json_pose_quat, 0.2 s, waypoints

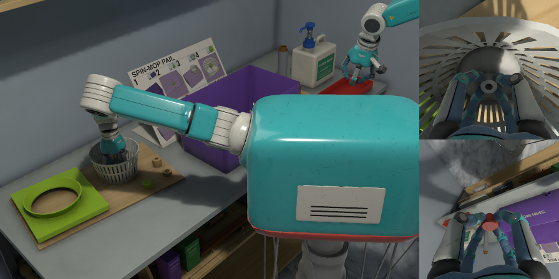R 381 -96 309, 26 12 -96, 30 93 20, 21, tips 0 -17 122, 18 0 123, 0 17 122, -16 0 122. L 263 668 35, 1 0 -100, 89 -46 1, 24, tips 0 18 124, 19 0 123, 0 -20 124, -20 0 124. Base. Camera -936 163 961, 82 13 -55, 12 -99 -5
{"right": {"position": [0.381, -0.096, 0.309], "rotation": [0.120, 0.164, 0.976, 0.083], "gripper": 0.021, "thumb": [0.000, -0.017, 0.122], "index": [0.018, 0.000, 0.123], "middle": [0.000, 0.017, 0.122], "ring": [-0.016, 0.000, 0.122]}, "left": {"position": [0.263, 0.668, 0.035], "rotation": [0.003, 0.854, 0.520, 0.003], "gripper": 0.024, "thumb": [0.000, 0.018, 0.124], "index": [0.019, 0.000, 0.123], "middle": [0.000, -0.020, 0.124], "ring": [-0.020, 0.000, 0.124]}, "base": [0.000, 0.000, 0.000]}

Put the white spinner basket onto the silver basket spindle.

{"right": {"position": [0.381, -0.095, 0.309], "rotation": [0.116, 0.164, 0.976, 0.081], "gripper": 0.006, "thumb": [0.002, 0.011, 0.102], "index": [-0.022, -0.002, 0.087], "middle": [0.006, -0.019, 0.093], "ring": [0.016, -0.004, 0.098]}, "left": {"rotation": [0.000, 0.853, 0.523, 0.002], "gripper": 0.009, "thumb": [0.000, 0.012, 0.121], "index": [0.011, 0.000, 0.120], "middle": [0.000, -0.010, 0.120], "ring": [-0.011, 0.000, 0.120]}}
